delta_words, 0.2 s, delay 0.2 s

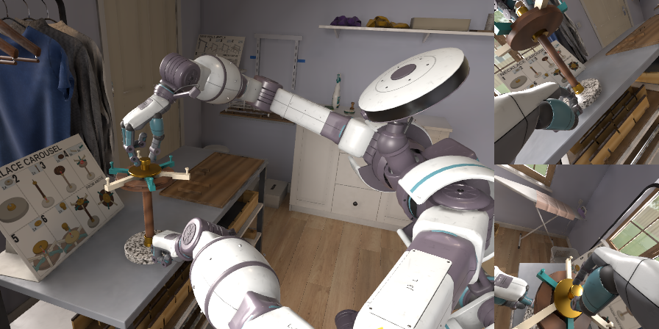R -264 355 906, -1 100 -1, -85 -1 -52, 11, tips 15 36 154, 27 79 155, 9 55 88. L -194 639 799, -20 97 17, 76 26 -60, 0, tips 45 -96 117, 40 -136 149, 8 -50 80. Base. Camera 1469, 1 37 93, 100 -4 0

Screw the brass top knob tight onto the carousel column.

R left 1 down 1 tipaway 0 open 6t506496499i496506500m500500500 L right 1 down 11 near 2 tipnear 2 tipright 2t500500501i499513504m500500500 B500500500
